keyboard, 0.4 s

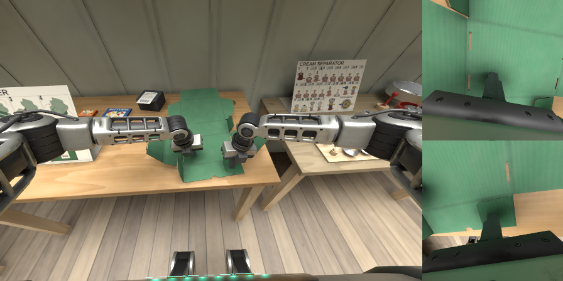R 82 484 299, -14 99 -2, 98 14 16, 0. L -76 491 365, 13 96 26, 99 -14 3, 0. Base. Head -2 48. Camera 509, 0 75 66, 100 0 0

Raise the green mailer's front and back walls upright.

R> d12 r53 w9 i1 j3 L> r12 w1 z12
